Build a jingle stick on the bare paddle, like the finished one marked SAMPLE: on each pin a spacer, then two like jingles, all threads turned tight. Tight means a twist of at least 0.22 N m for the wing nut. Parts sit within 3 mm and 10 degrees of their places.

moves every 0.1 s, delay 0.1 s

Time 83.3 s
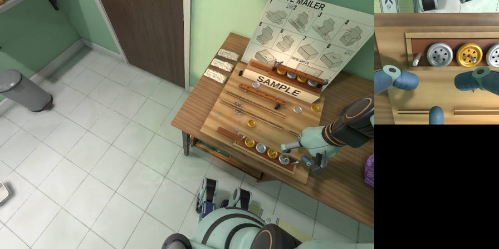C566 R599627292500600500448500586045t500469632i526515632m474515632e560503243

R535503539
R536505539500502500500
R536506538
R536506538501502499500
R536506539501502499500
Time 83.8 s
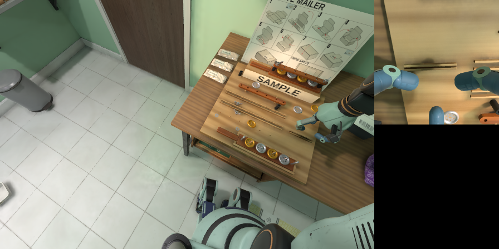C566 R616629311499600499451500587045t500469632i526515632m474515632e572510257

R535506539
R536506539501502499500
R535506538
R534509537501502499500
R530513532
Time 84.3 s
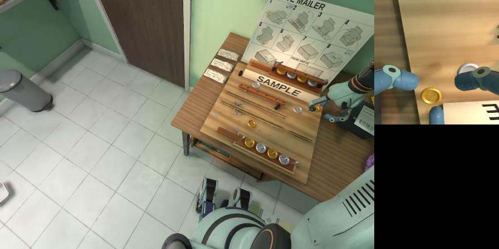C566 R635632332500600500454500589045t500469632i526515632m474515632e586525273

R520517521500501500500
R510519510
R503512503501500499500
hold
hold
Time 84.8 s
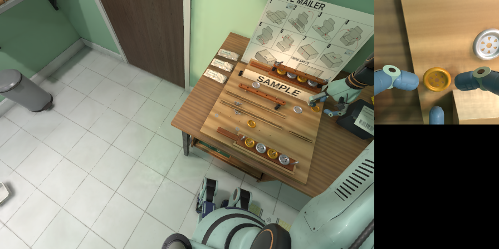C566 R643639340500600500455500589045t500469632i526515632m474515632e594537281

hold
R501506501500495500500
R501512501500491500500
R500513501500494500500
R500510501t500503500i496498500m504498500
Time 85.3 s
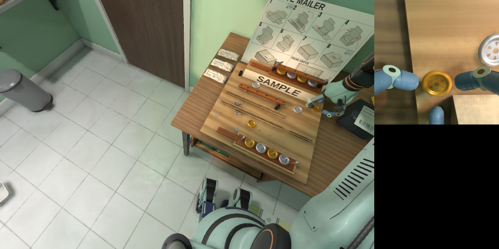C566 R643643340500600500448500585045t500469632i526515632m474515632e594539282

R500507500
R500504500t500504500i496498500m504498500
Rt500505500i496497500m504498500
Ri496497500m504498500
Rt500503500i496497500m504498500
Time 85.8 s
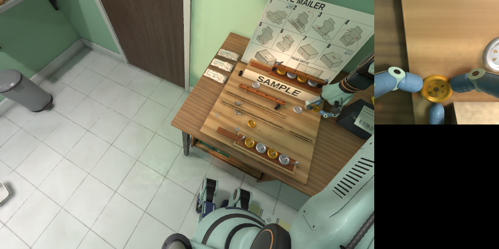C566 R643645340500600500448500585034t500475632i521512633m479512633e595539282

Rt500500499i498499499m502499499
R500500499t500502498i496498497m504497497
R498494496
R495487490
R487487478
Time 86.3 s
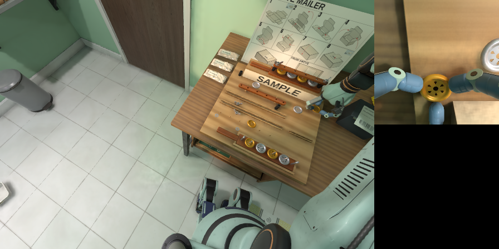C566 R642643339500600500448500585032t500474632i521512632m479512632e594538282

R480491467
R475493461
R473493460
R471493461
R468493462
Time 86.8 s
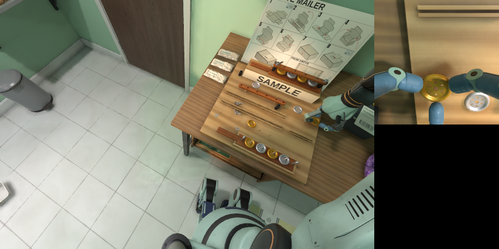C566 R630639320501600500448500585032t500474632i521512632m479512632e586523271

R466493464
R464493467
R462493470
R459493473
R457493476
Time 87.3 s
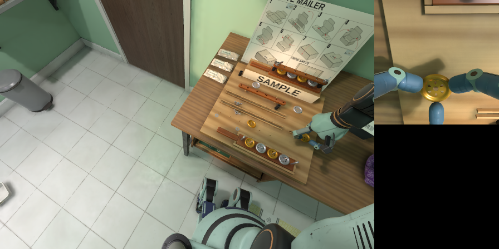C566 R611635302501600500448500585032t500474632i521512632m479512632e573510257

R456493479
R456492483
R458493488
R466495492
R476496495
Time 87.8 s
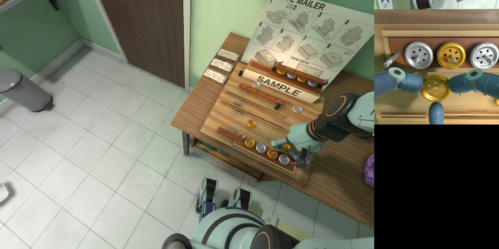C566 R587631292501600500448500585032t500474632i521512632m479512632e560503243

R487498498
hold
hold
hold
hold
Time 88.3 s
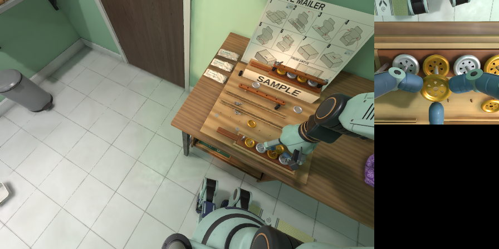C566 R582630291500600500448500585032t500474632i521512632m479512632e557502240

R499501499
R498502497
R497502496
R497503496
R498504498
R499505499i497498499
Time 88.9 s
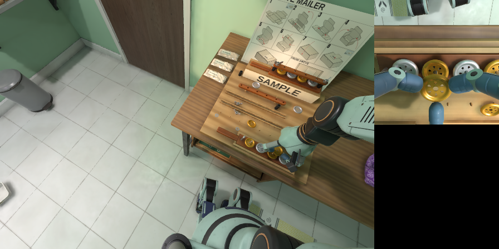C566 R581631289500600500448500585032t500474632i521512632m479512632e557502240

R500505499
R500505499
R500506499
R500506500
R500506500
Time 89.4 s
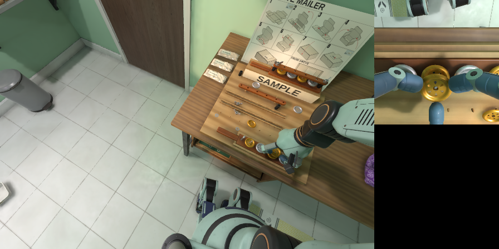C566 R581634289500600500448500585032t500474632i521511632m480512632e558502242

R500506500
R500505500
R500505500
R500505500t500501499i498499499m501498499
Rt500499500i499500500m501500500
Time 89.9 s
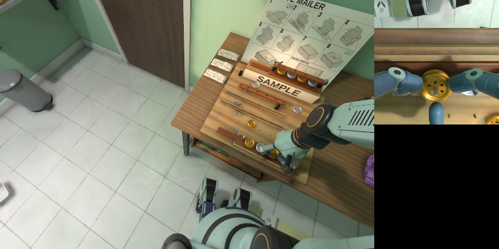C566 R581638289500600500448500585032t500474632i521511632m480512632e560503245

R500501500t500498500i502501500m498501500
Rt500497500i503502500m497502500
Rt500498500i504502500m496502500
Rm497502500
Ri501501500
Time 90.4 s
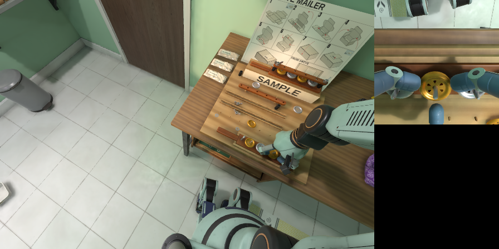C566 R581638289500600500448500585039t500471632i524513632m477513632e560503245

R501495502t500498500i502502500m498502500
R503486504500499500500
R511485513500494500500
R522493526500488500500
R531500536500484500500
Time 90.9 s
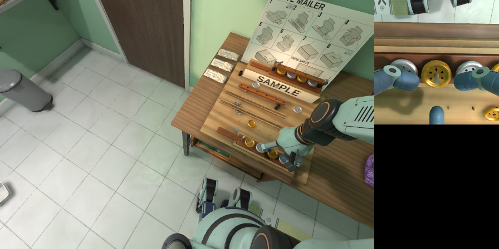C565 R584634292500600500444500583044t500470632i526515632m474515632e559503244

R534504540500482500500
R534506540500482500500
R534506540501482500500
R535506540501481500500m499500500
R535506541501481499500
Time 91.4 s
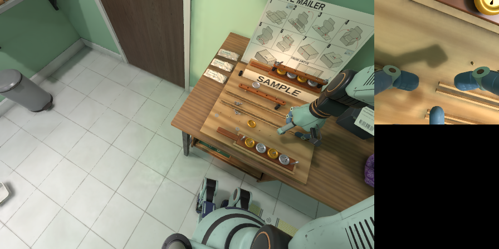C566 R601635313499600499420500560044t500470632i526515632m474515632e570511261

R534506540501482499500
R533506539501482500500
R529506534501484500500
R523505527501487499500
R514502517501492499500
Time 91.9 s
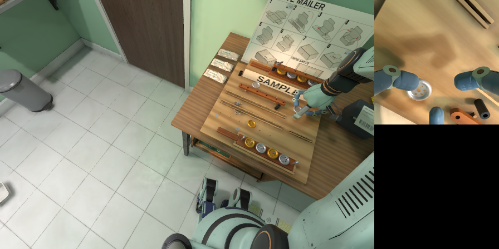C566 R619639334499600499405499530045t500469632i526515632m473515632e581525276

R505501507
R501500502
hold
hold
R500507500
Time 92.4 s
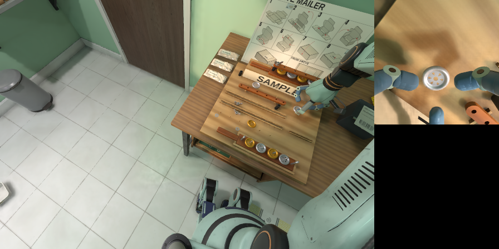C566 R623639339500600500403500523045t500469632i526515632m473515632e584528278

R501513500
R501513500
R500510500t500503500i496498500m504498500
R500506500
R500504500t500505500i496498500m504498500
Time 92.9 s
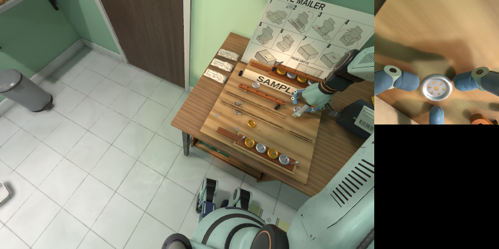C566 R623645339500600500403500523041t500471632i524514632m475514632e585530280

Rt500505500i496497500m504498500
Ri496497500m504498500
Rt500498500i496497500m504498500
Rt500499500i498499499m502499499
R500500499t500502499i496498497m504498497
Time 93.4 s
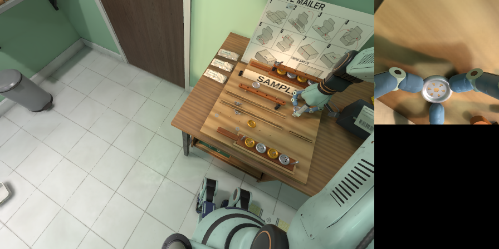C566 R623645339500600500403500523034t500474632i521512633m479512633e585531281

R498493496500502500500i496498497
R495486491500504500500t500504499i496498498m504497498
R487485479500509500500
R480488466500514500500
R476490459499517500500i496497498
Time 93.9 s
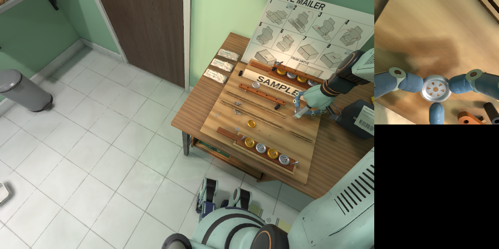C566 R619640332500600501406500533032t500475633i520512632m479512632e582525276

R474490457499519500500m505497498
R474490456499519500500
R475491456499518501500
R474491456499519501500
R475491458499518500500
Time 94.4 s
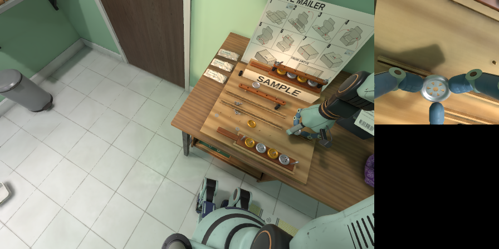C566 R606635308500600501423500564032t500475633i520512632m479512632e571511260

R475491458499518500500
R476491460500517501500
R481493468499514501500
R487495478499510500500
R493498489
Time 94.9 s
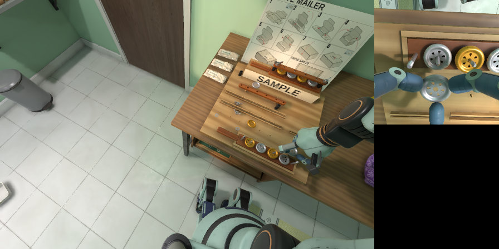C566 R593630287501600501447500585032t500475633i520512632m479512633e559502241

R497499496
R500500500499500501500
hold
R500500500
R499501498
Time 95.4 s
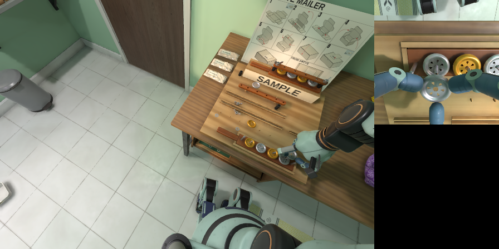C566 R592630286500600500448500585032t500475633i520512632m479512633e558502240

R498502496
R498502496
R498503496
R498504497t500504498i497497499
R498505498
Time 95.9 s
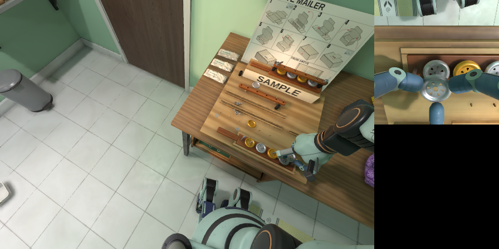C566 R591632284500600500448500585032t500475633i520512632m479512632e558502240

R499505499
R500505500
R500506500
R500506499
R500505500
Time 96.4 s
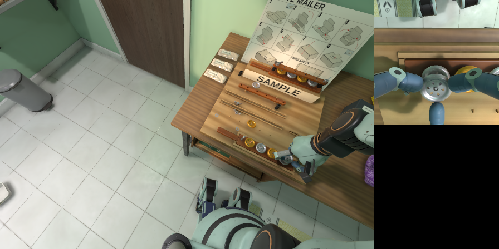C566 R591635283500600500447500585032t500475633i520511633m480512632e560503242

R500505500
R500506500
R500506500m503497499
R500504500t500501499i499499499m501499499
Rt500499500i501500500m499500500
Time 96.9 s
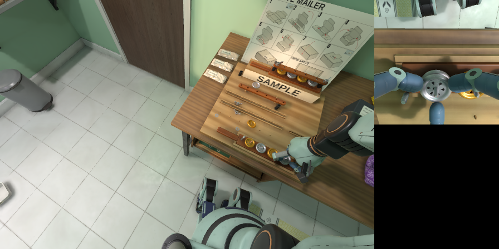C566 R591638283500600500447500585032t500475633i520511633m480512633e561503244

Rt500497500i503502500m497502500
R500500500t500496500i504502500m496502500
Rt500498500i504503500
Ri502502500
R500499500
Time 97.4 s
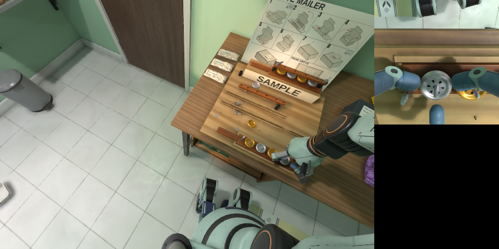C566 R591638283500600500447500585040t500471633i524513633m476514633e561503245

R500492501
R498485503500499500500t500498500i502501500m498501500
R492484514500492501500
R485489528499484503500
R481498537498478504500
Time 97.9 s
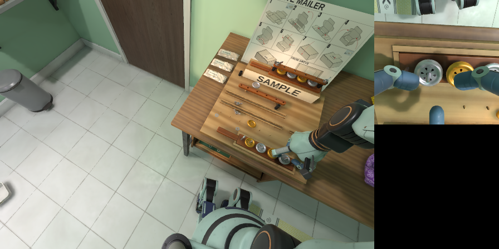C566 R587632290498600499437500578044t500470633i526515633m474515633e559503243

R479506539498475505500
R479509539499474505500
R479509539499473505500
R479509538499474505500
R479510538499475505500
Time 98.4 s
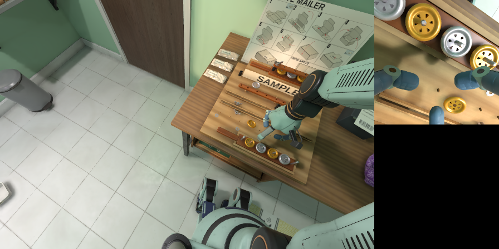C566 R575636311492599492408496539045t500470633i527515633m474515633e563509259

R482508531499479504500
R487506523500484503500
R493503513501491502500
hold
hold
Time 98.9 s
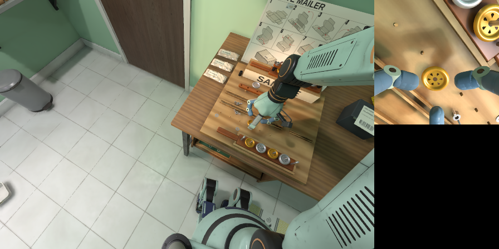C566 R569638321490599489401492514045t500470633i527515633m474515633e563514268

hold
R502507499500501504500
R503513498500502507500
R501514499500501506500
R499511499t500503500i495497500m504497500
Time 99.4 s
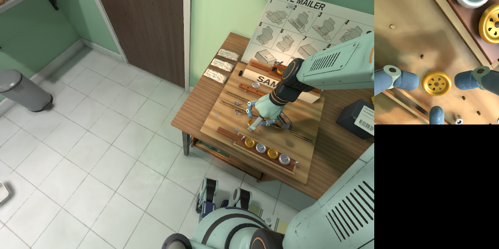C566 R570642321484598489402486516045t500470633i527515633m474515633e565516270

R498506499
R499503499t500506500i495497500m504497500
Rt500505500i495497499m505498500
R500501500t500504500i495497499m505498500
Rt500499500i498499499m502499499
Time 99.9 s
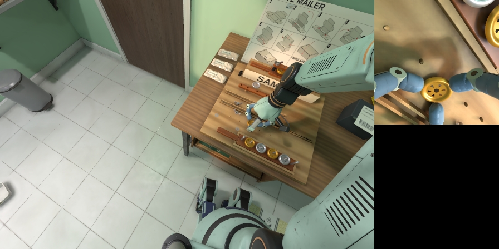C566 R569644321483598489403484516033t500475633i521512633m478512633e566517272

Rt500501499i496498498m504497497
R500500499t500502498i495498497m505497496
R501492499500501499500
R501483497500504499500
R498481490500514497500
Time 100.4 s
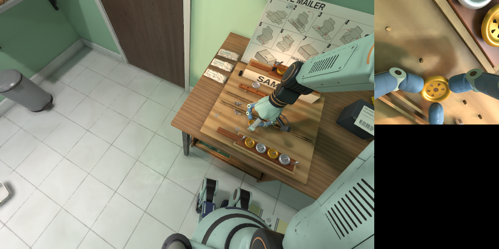C566 R569642320483598490403485517032t500475632i520511632m478512632e565516271

R495483483500524494500
R492487479501527493500
R492489478501527493500
R492490477500528493500
R491491478500528493500
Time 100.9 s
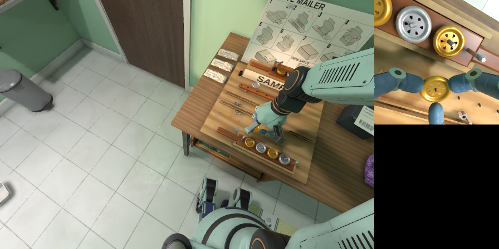C566 R566633309492600498422496563032t500475632i520511632m478512632e560506254

R491491479501527493500
R493492481501524495500
R496496489500515497500
R499499497
R500500500
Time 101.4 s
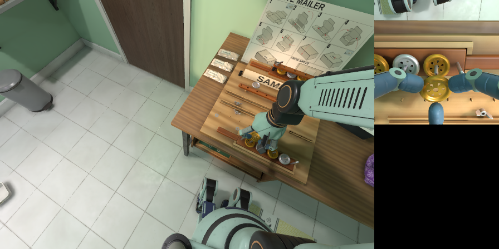C566 R563630302500600500448500585032t500475632i520511632m478512632e557503244

hold
hold
R498501498
R497502496
R497502495
R497502496
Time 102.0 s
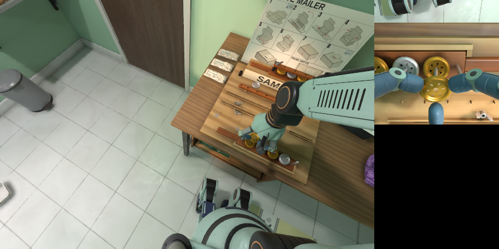C566 R562631300500600500448500585032t500475632i520511632m478512632e557503243

R498503498
R499504498
R499505498
R499506498
R499506499
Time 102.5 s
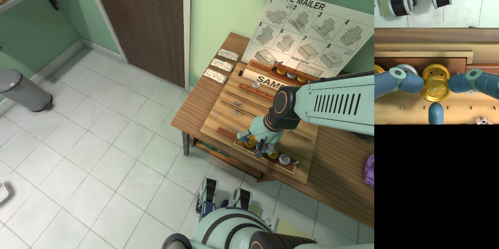C566 R561633299500600500448500585032t500475632i520511632m478512632e557503244

R500505500
R500505500
R500506500
R500506500
R500506500
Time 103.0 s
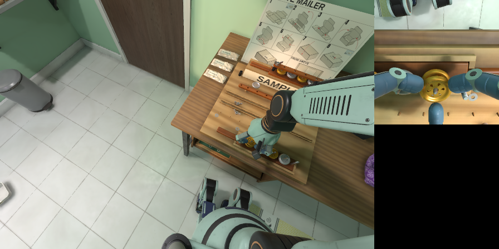C566 R561636299500600500448500585032t500475632i520511632m478512632e557504247

R500506500t500501500i497498499
R500504500i498499499m502499499
R500502500t500499500i501500500m499500500
Rt500497500i502502500m497501500
Ri503502500m497502500
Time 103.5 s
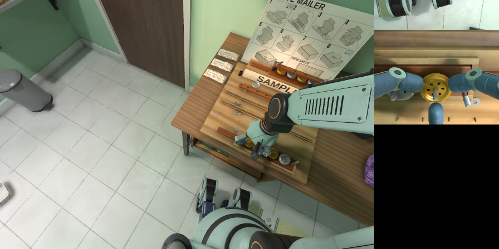C566 R561638299500600500448500585033t500474632i521511632m478512632e557504249

Ri504502500
Ri503502500
hold
R500493500m500501500
R500482501t500503500i498499500m502500500
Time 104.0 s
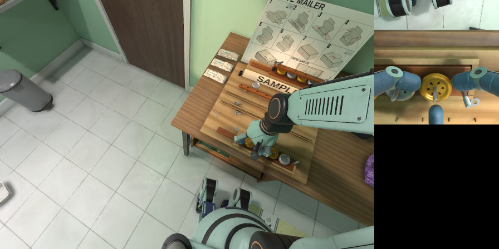C566 R561638299500600500448500585040t500472632i525514633m475513632e557504248

R500474509t500506500i496498500m504498500
R501471521i496498500m504498500
R502479535500501500500i496498500m504498500
R502491546t500502500i496498500m504498500
R503500552t500502500i496498500m504498500
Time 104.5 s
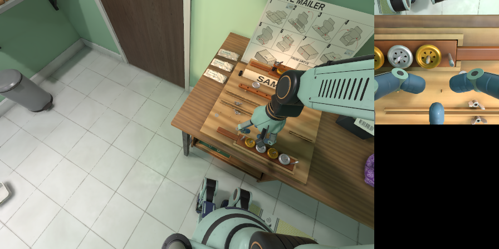C566 R562626308500600500448500586031t500477632i521512633m480512632e557503245

R503503553500501500500t500503500
R502504551t500500499i497498499m502498499
R502504552t500499500i499499500m500499500
R503505552501501500500t500501500i498499499m501499499
R503505552t500503499i496498498m504498498
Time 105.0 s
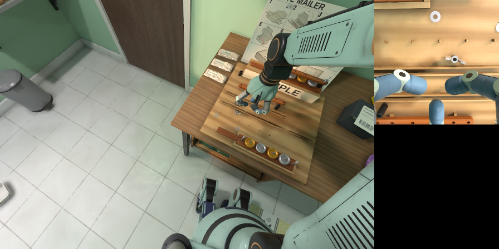C566 R563627336500600499449501586023t500479632i516509632m483509632e558512267

R503504552501501500500t500501501i501500501m500501501
R503504551t500500501i502501501m499501501
R503505552501501500500
R503505551
R503505551
